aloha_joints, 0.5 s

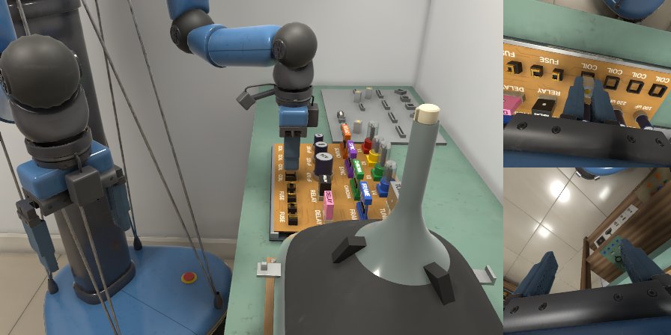R joints 17 -9 121 0 -113 -9, 357 -301 862, 0 0 -100, 14 99 0, 94. L joints -17 3 98 0 -102 47, 441 103 808, 0 0 -100, -50 87 0, 15. Torso joints 698. Base. Camera 782 -547 1221, -48 72 -51, 84 55 -2
[-0.301, 0.060, 1.719, 0.000, -1.774, 0.827, 0.16, 0.303, -0.150, 2.113, 0.004, -1.964, -0.156, 1.00, 0.698, 0.000, 0.000, 0.000]

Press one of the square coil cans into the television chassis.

[-0.300, 0.059, 1.685, 0.000, -1.740, 0.816, 0.00, 0.303, -0.149, 2.112, 0.004, -1.964, -0.156, 1.00, 0.698, 0.000, 0.000, 0.000]
